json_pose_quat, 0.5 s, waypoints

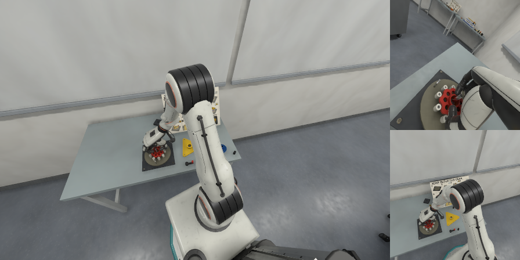R 522 139 42, 0 0 -100, 20 98 0, 18, tips 24 38 155, 25 90 156, 9 64 89, -14 61 80, -31 59 72. Camera 10 121 804, 56 -30 -77, -47 -88 0
{"arm": {"position": [0.522, 0.139, 0.042], "rotation": [0.001, -0.099, -0.995, 0.001], "gripper": 0.018, "thumb": [0.024, 0.038, 0.155], "index": [0.025, 0.090, 0.156], "middle": [0.009, 0.064, 0.089], "ring": [-0.014, 0.061, 0.080], "little": [-0.031, 0.059, 0.072]}}

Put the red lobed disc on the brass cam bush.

{"arm": {"position": [0.522, 0.138, 0.031], "rotation": [0.000, -0.099, -0.995, 0.000], "gripper": 0.003, "thumb": [0.025, 0.043, 0.153], "index": [0.025, 0.085, 0.154], "ring": [-0.014, 0.062, 0.079], "little": [-0.030, 0.059, 0.072]}}
